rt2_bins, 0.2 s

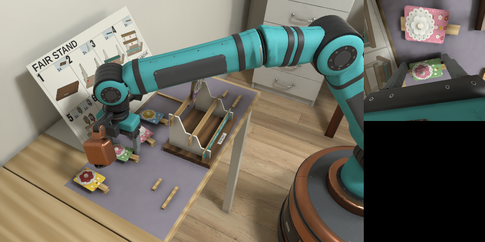R 648 681 24, 0 -1 -100, -94 -35 0, 80. Base. Camera 99 1033 720, 48 -54 -69, -74 -67 0

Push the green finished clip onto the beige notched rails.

0 128 128 128 128 128 128 151 128 128 128
